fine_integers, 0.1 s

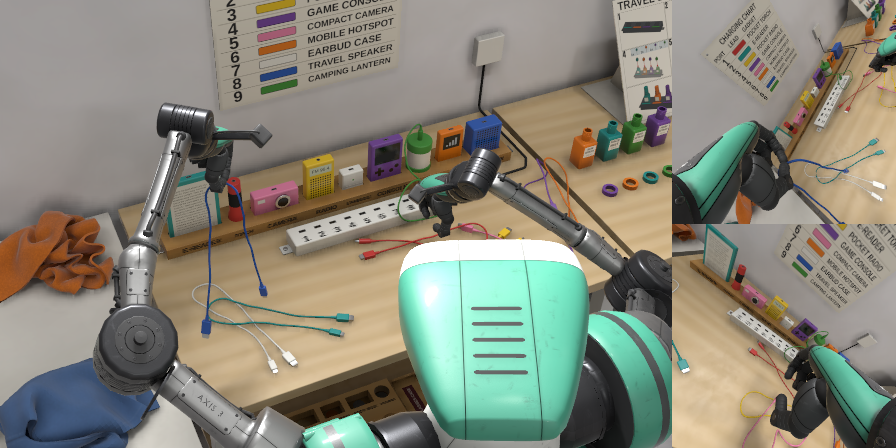R 564 -203 184, 0 0 -100, 100 -1 0, 13, tips 17 28 107, 17 67 108, 6 44 74, -10 40 66, -22 40 59. L 609 169 369, 0 0 -100, -87 50 0, 0, tips 17 -39 107, 19 -52 108, 6 -45 63, -10 -43 56, -22 -42 51. Base. Camera -509 467 1324, 68 -30 -67, -40 -92 1
56355,-20315,18375,-22312,-22057,42,1263,1694,2760,10672,1720,6696,10789,582,4351,7417,-997,4029,6569,-2180,3951,5940,60876,16918,36879,-15691,27170,28,0,1743,-3939,10716,1939,-5176,10799,627,-4473,6276,-1029,-4332,5593,-2207,-4209,5080,0,0,0

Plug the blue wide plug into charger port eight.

56352,-20316,18374,-22312,-22057,43,1259,1687,2743,10673,1696,6692,10778,577,4356,7432,-998,4039,6529,-2154,3959,5895,60878,16919,36885,-15692,27169,26,0,1936,-5338,9793,2132,-3997,9981,625,-4449,6292,-1079,-4364,5549,-2168,-4204,5075,-15,26,0
